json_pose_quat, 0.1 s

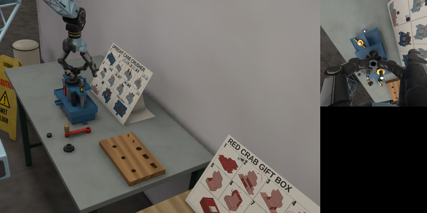R 629 593 213, 0 0 -100, 91 -42 0, 18, tips 0 -22 157, 30 103 173, 0 19 159, -30 94 177. Base. Camera 86 -879 973, 51 69 -52, 83 -54 10
{"arm": {"position": [0.629, 0.593, 0.213], "rotation": [0.002, -0.843, -0.538, 0.001], "gripper": 0.018, "thumb": [0.000, -0.022, 0.157], "index": [0.030, 0.103, 0.173], "middle": [0.000, 0.019, 0.159], "ring": [-0.030, 0.094, 0.177]}, "base": [0.000, 0.000, 0.000]}

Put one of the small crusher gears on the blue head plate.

{"arm": {"position": [0.629, 0.594, 0.208], "rotation": [0.002, -0.845, -0.535, 0.001], "gripper": 0.003, "thumb": [0.000, -0.015, 0.154], "index": [0.030, 0.108, 0.170], "middle": [0.000, 0.007, 0.154]}}
